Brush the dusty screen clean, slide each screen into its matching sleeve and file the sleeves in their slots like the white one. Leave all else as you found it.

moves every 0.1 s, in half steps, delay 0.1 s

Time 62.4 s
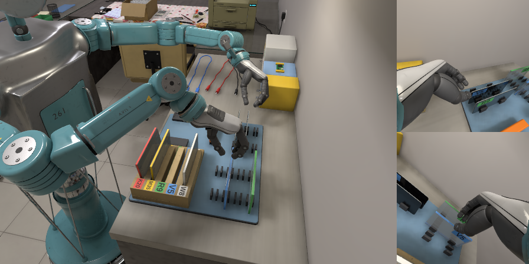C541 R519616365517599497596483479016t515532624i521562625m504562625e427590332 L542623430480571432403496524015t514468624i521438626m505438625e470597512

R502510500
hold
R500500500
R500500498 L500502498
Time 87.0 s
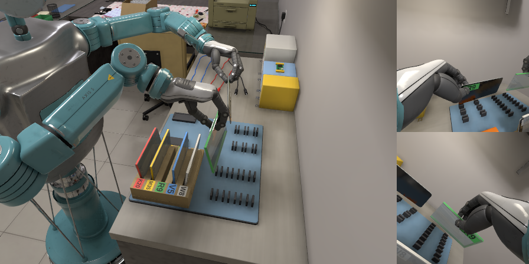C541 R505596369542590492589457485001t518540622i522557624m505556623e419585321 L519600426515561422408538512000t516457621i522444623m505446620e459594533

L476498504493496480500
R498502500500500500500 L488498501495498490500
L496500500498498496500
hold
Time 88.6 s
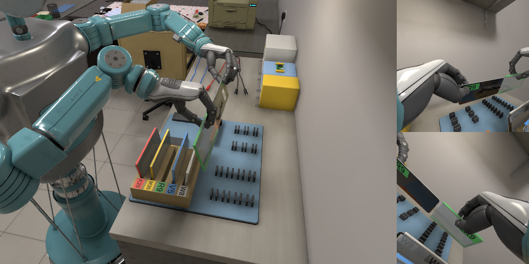C541 R502596370544590491588456486001t518540622i522557624m505556623e418586321 L517598421505558419415545527000t517457621i522444623m505446620e461589530

L500500496
L499500492
L499500492
L498500494
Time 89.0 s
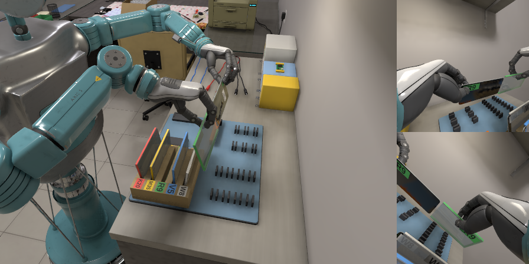C541 R502596370544590491588456486001t518540622i522557624m505556623e418585321 L517598419505558419415545527000t517457621i522444623m505446620e462589530

L498500492
L497500490
L497500488
L497500486
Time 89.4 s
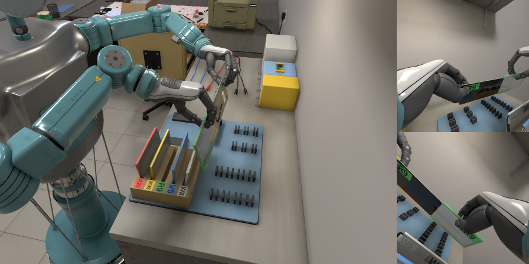C541 R502596370544590491588456486001t518540622i522557624m505556623e418585321 L517598418505558419415545527000t517457621i522444623m505446620e462590528

L497500490
hold
hold
L497500488
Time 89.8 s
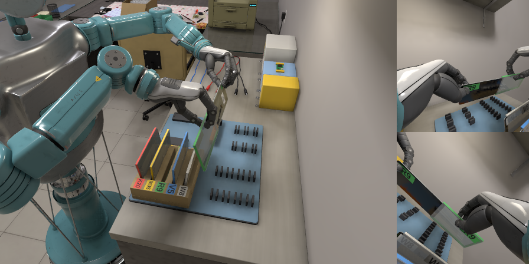C541 R502596370544590491588456486001t518540622i522557624m505556623e418585321 L516598416505558419415545527000t517457621i522444623m505446620e463590527

L492500474
L489500457
L486500445
L484500437
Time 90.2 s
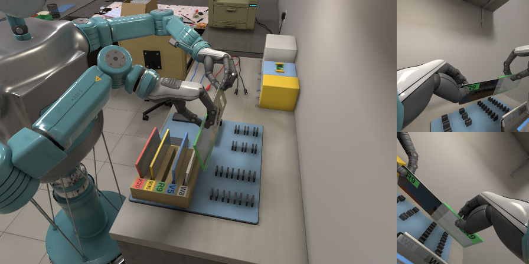C541 R502596370544590491588456486001t518540622i522557624m505556623e418585321 L515598411505558419415545527000t517457621i522444623m505446620e465592524

L484500437
L484500439e523508448
L484502441
L489500451
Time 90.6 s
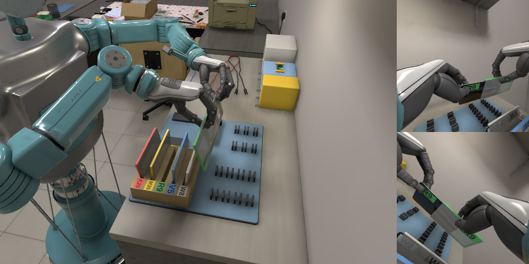C541 R502596370544590491588456486001t518540622i522557624m505556623e418586321 L511599398505558419415545527000t517457621i522444623m505446620e470595513

L492500464
L495500482
hold
hold
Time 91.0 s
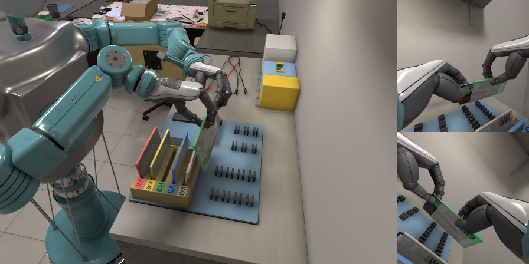C541 R502596370544590491588456486001t518540622i522557624m505556623e418586321 L509599390505558419415545527000t517457621i522444623m505446620e472596506

Lt499503500i500496500m500494501
Lt498508501i499496500m500495500
Li499496500
Lt499507501i499496500m500494501
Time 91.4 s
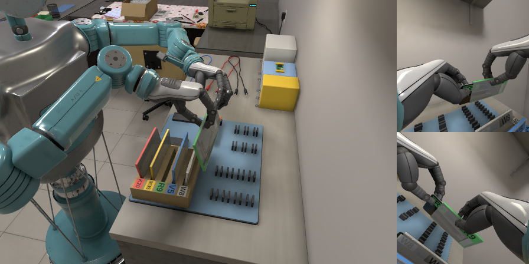C541 R502596370544590491588456486001t518540622i522557624m505556623e418586321 L509599390505558419415545527006t515462621i521441623m505442620e472596506

Lt499504501i500496501m500495503
Lt499502502i500499501m500499502
Li500502501
Lt500501502m500501502
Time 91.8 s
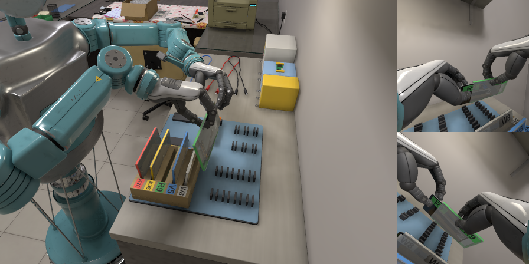C541 R502596370544590491588456486001t518540622i522557624m505556623e418586321 L509599390505558419415545527014t514467623i521438624m505438623e472596506

Lt500501501i500501501
Li500499501
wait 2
L503500512
L508498526
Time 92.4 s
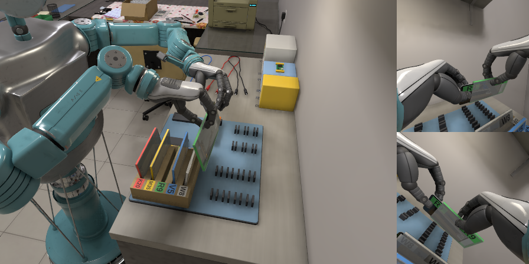C541 R502596370544590491588456486001t518540622i522557624m505556623e418586321 L509599390505558419415545527015t514468624i521438625m505438625e472596506

L516494535
L522492535
L518492507
L506494476
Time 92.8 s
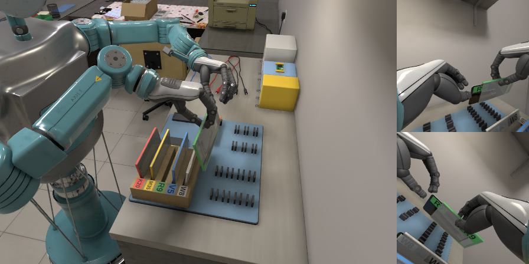C541 R502596370544590491588456486001t518540622i522557624m505556623e418586321 L513597397505558419415545527015t514468624i521438625m505438625e471595512

L495498460
L494500466e508496471
L495500478e507494478
L497498486e503498488
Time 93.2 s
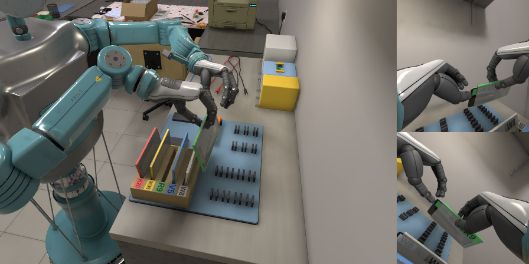C541 R502596370544590491588455486001t518540622i522557624m505556623e418585321 L512597390505558419415545527015t514468624i521438625m505438625e473594505

R500500500
L500500500
L503500516
R498500502 L506500534500498502500
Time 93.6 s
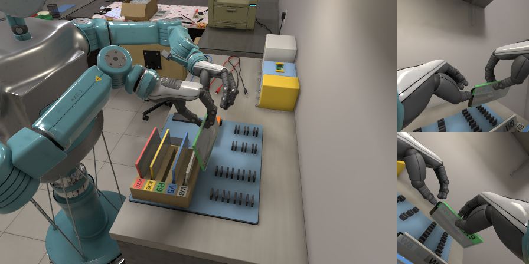C541 R502596370544590491588456486001t518540622i522557624m505556623e418585321 L512597390505558419415545527015t514468624i521438625m505438625e473594506

R488500505502498504500 L508496564502496504500
R471502510503498512500 L508492588504490506500
R447506521503496522500 L498486600506482508500
R428510529506494528500 L488482603511478511500e463470574
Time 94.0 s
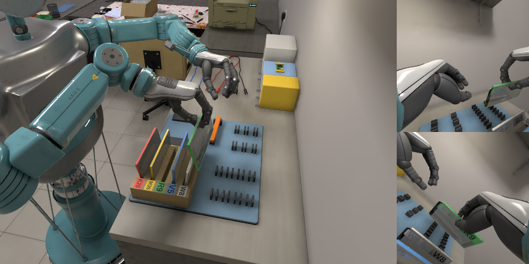C541 R498596371539592493591461486001t518540622i522557624m505556623e418585320 L514596404508560420412542523015t514468624i521438625m505438625e470592515

R422520531506494532500 L484480603511474513500e458464571
R428528527506494530500 L484480603511474515500
R453546519503496520500 L486480601511474515500
R482560507 L488482593511476513500
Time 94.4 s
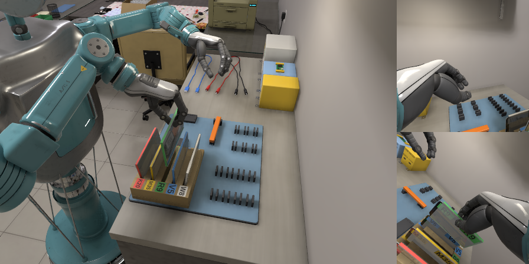C541 R482602378520598499597480489001t518540622i522557624m505556623e417584320 L512592426516567427406532509015t514468624i521438625m505438625e461586530

R498556500 L490486571509482509500
R500542500 L495490546506488508500
R500522500 L497494522504494504500
hold
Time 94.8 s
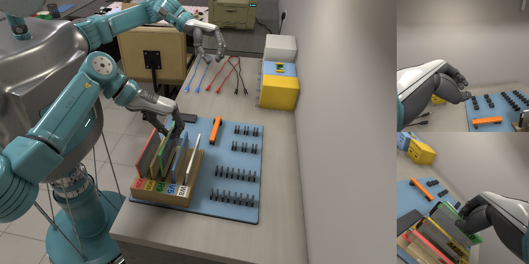C541 R481612379518598499598482489001t518540622i522557624m505556623e416590319 L510589440520572434403526499015t514468624i521438625m505438625e454584538

L500500500
hold
hold
R500502500500500502500
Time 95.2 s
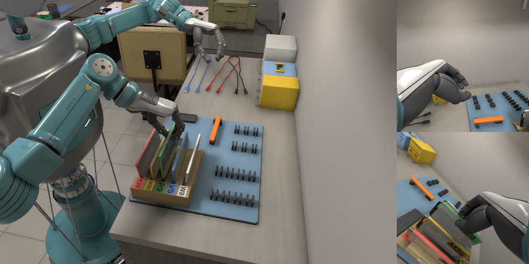C541 R481612379518598499598482489001t518540622i522557624m505556623e416590319 L510589440520572434403526499015t514468624i521438625m505438625e454584538

R500506500500500504500
R500508500498498506500
R500508498
R500508500e500496500
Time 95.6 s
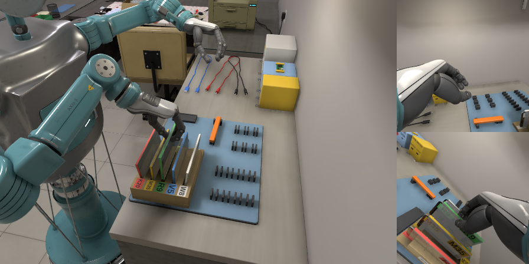C541 R481614378515599499598485490001t518540622i522557624m505556623e417591319 L510589440520572434403526499015t514468624i521438625m505438625e454584538

R500510500
R500510500
R500508500
R500510500
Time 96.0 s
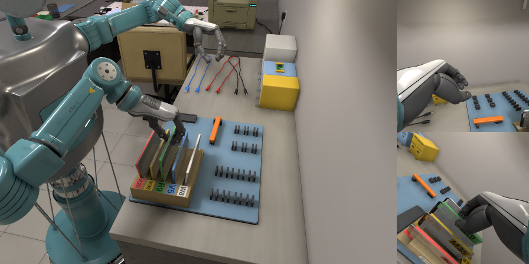C541 R481616378515599498598485490001t518540622i522557624m505556623e416591319 L510589440520572434403526499015t514468624i521438625m505438625e454584538

R500510500
R500510500
R500510500
R500510500
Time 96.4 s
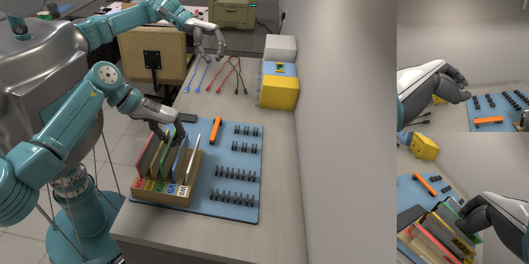C541 R481618378515599498598485490001t518540622i522557624m505556623e416592318 L510589440520572434403526499015t514468624i521438625m505438625e454584538

R500510500
R500510500
R500510500
R500508500
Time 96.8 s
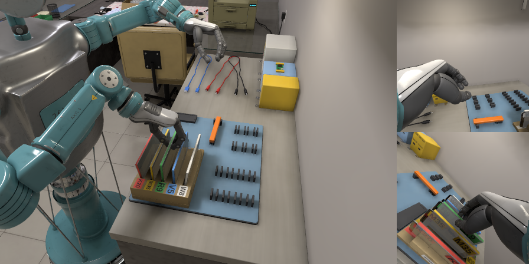C541 R481620378515599498598485490001t518540622i522557624m505556623e416593318 L510589440520572434403526499015t514468624i521438625m505438625e454584538

R500508500
R500508500
hold
R500504500500500502500
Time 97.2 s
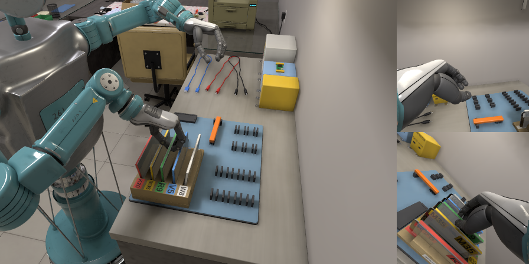C541 R481622378515599498598485490001t518540622i522557624m505556623e416595318 L510589440520572434403526499015t514468624i521438625m505438625e454584538

R500506500
R500500500500500500500
hold
hold
Ri499492497
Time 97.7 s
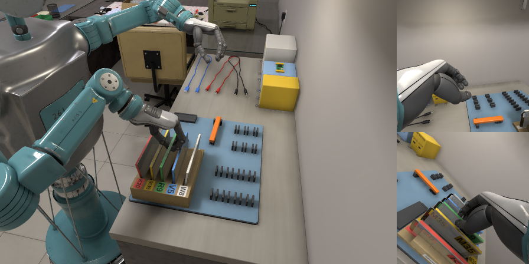C541 R481622378515599498598485490001t518540622i522557624m505556623e416595318 L510589440520572434403526499015t514468624i521438625m505438625e454584538

hold
hold
R500500500500500502500t499505497i500502499m500503499
Rt498493500i500504500m501505500
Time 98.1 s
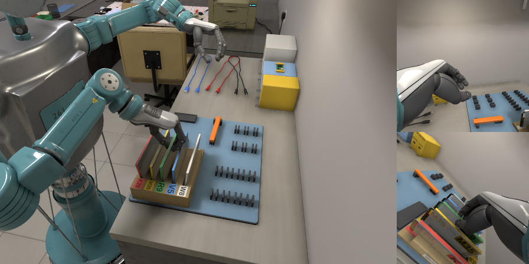C541 R481622378515599498598485490001t518540622i522558624m505556623e416595318 L510589440520572434403526499015t514468624i521438625m505438625e454584538

Rt498493500i499504500
Rt498491500i499504499m501505499
Rt499498500i500504499m500505499
Rt499501501i501502500m499503501
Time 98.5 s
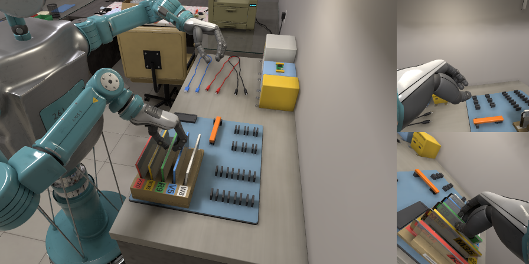C541 R481622378514599498598486490015t516533622i521563623m506562622e416594318 L510589440520572434403526499015t514468624i521438625m505438625e454584538

Rt500503501i501500501m499500502
Ri500499501
Rt500501500m500499500
hold
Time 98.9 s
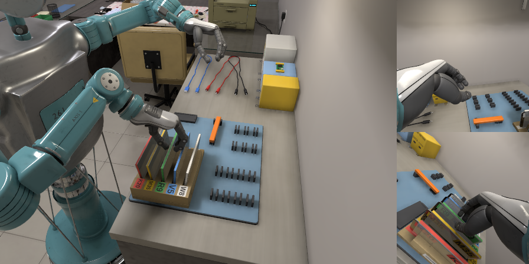C541 R481622378514599498598486490013t515535623i522564624m505563623e416594318 L510589440520572434403526499015t514468624i521438625m505438625e454584538

Rt500499500
Rt499498501i499499501m499499501
R500498500t500497502i499502502m499502503
R500486500i499499501m499499502
R500468500t500501500i499500500m500501501
R500442500t501507498i500495499m500497499
R500426496502500498500t500499500i500498500m500498500
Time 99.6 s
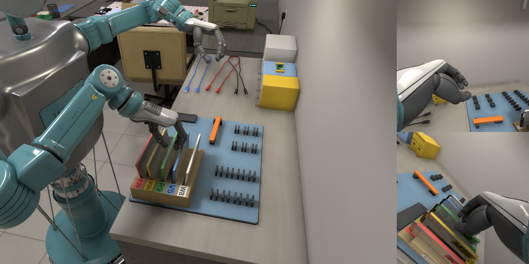C541 R481618378514599499598486490016t515533624i521564625m504563625e416593319 L510589440520572434403526499015t514468624i521438625m505438625e454584538

R498422476514504493500
R497432450525508490500
R494450436531508488500
R494468432533508486500e430516444
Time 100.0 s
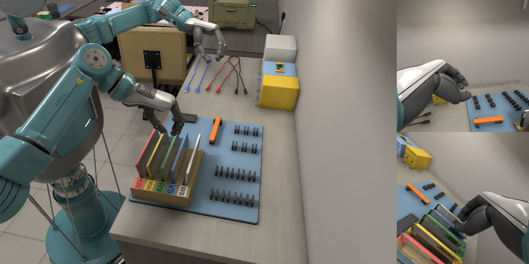C541 R481603374518598507597483486014t515532624i521562625m504561625e413588315 L510589440520572434403526499015t514468624i521438625m505438625e454584538

R496474434535510484500
R496476434535510484500
R494476432535510486500
R494476432533510486500
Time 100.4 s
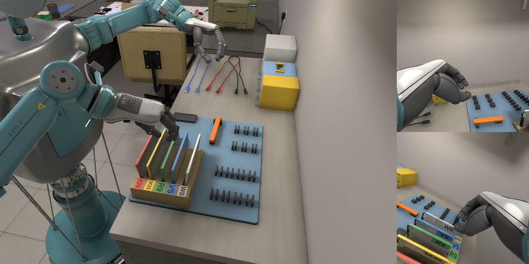C541 R480596360531591529594477474015t515532624i521562625m504561625e397592305 L510589440520572434403526499015t514468624i521438625m505438625e454584538

R494476434533508486500
R496478440531508486500
R497484452525508488500
R498490470516506493500
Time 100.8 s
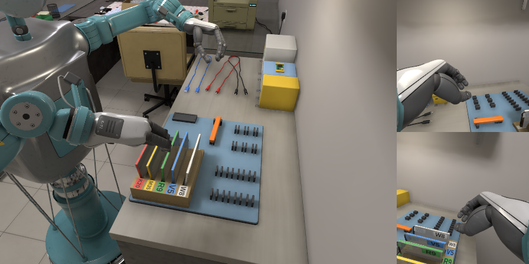C541 R479591347542578547589474462015t515532624i521562625m504561625e383596299 L510589440520572434403526499015t514468624i521438625m505438625e454584538

R499494486508502498500
hold
hold
hold
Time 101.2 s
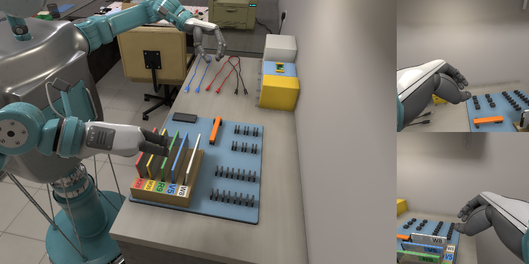C541 R479589343546572552587474458015t515532624i521562625m504561625e379597298 L510589440520572434403526499015t514468624i521438625m505438625e454584538

hold
hold
R500502502
hold
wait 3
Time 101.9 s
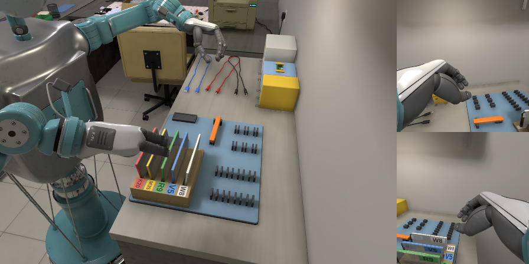C541 R479589344546572552587474458015t515532624i521562625m504561625e379597298 L510589440520572434403526499015t514468624i521438625m505438625e454584538

hold
hold
hold
hold
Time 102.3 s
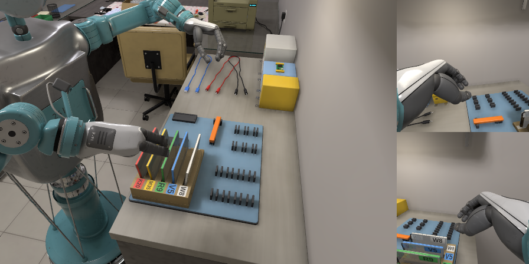C541 R479589344546572552587474458015t515532624i521562625m504561625e379597298 L510589440520572434403526499015t514468624i521438625m505438625e454584538

hold
hold
hold
hold
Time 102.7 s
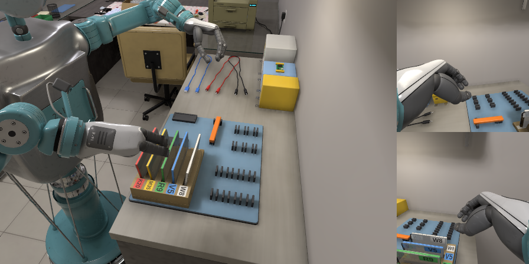C541 R479589344546572552587474458015t515532624i521562625m504561625e379597298 L510589440520572434403526499015t514468624i521438625m505438625e454584538

done
